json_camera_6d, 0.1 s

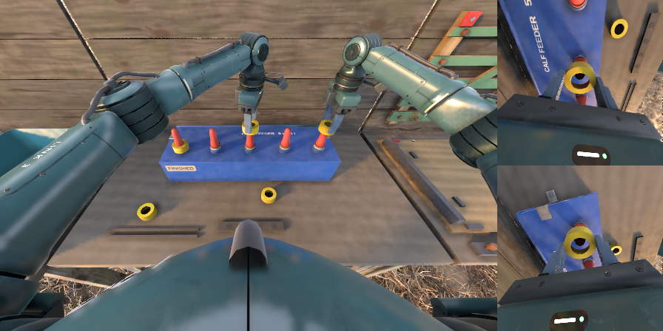R 267 -137 551, -1 67 75, 0 75 -67, 54. L 7 -138 550, -2 67 75, -26 72 -65, 54. Base. Head 0 48. Camera 554, 0 -67 -74
{"right": {"position": [0.267, -0.137, 0.551], "rotation": [1.000, 0.007, 0.009, 0.001, 0.747, -0.665], "gripper": 0.054}, "left": {"position": [0.007, -0.138, 0.550], "rotation": [0.965, 0.205, -0.163, -0.261, 0.717, -0.646], "gripper": 0.054}, "base": [0.000, 0.000, 0.000], "head": [-0.001, 0.835]}

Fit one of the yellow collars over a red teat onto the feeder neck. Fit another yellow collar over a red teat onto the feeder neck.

{"right": {"position": [0.266, -0.124, 0.567], "rotation": [0.989, -0.103, 0.102, 0.145, 0.739, -0.658], "gripper": 0.050}, "left": {"position": [0.007, -0.123, 0.565], "rotation": [0.993, 0.098, -0.066, -0.117, 0.737, -0.665], "gripper": 0.049}, "base": [0.000, 0.000, 0.000], "head": [0.000, 0.833]}
